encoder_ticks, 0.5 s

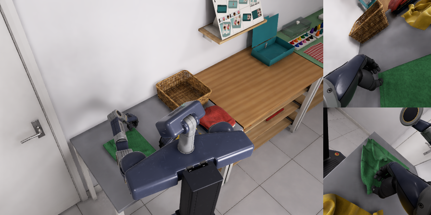R joints 4 17 -6 91 43 -109 -86, 390 -87 848, -1 4 -100, -20 98 4, 21, tips 15 29 124, 21 65 126, 4 66 125, -12 66 122, -28 68 109. L joints -2 52 -7 37 40 -68 -64, 649 55 845, 2 -3 -100, -47 88 -4, 22, tips 15 -28 124, 21 -65 125, 4 -65 125, -12 -66 121, -27 -68 109. Torso joints 618. Base. Camera -603 373 2389, 63 -26 -73, -39 -92 0
2092,2237,1976,3078,2537,810,1072,21,15,29,124,21,65,126,4,66,125,-12,66,122,-28,68,109,2022,2638,1974,2466,2498,1277,1325,22,15,-28,124,21,-65,125,4,-65,125,-12,-66,121,-27,-68,109,618,0,0,2048

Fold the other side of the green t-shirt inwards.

2098,2229,1975,3046,2528,836,1038,22,15,29,124,21,66,125,4,66,125,-12,66,122,-28,68,109,2018,2650,1978,2409,2505,1305,1299,22,15,-28,124,21,-65,125,4,-65,125,-12,-66,121,-27,-68,109,618,0,0,2048
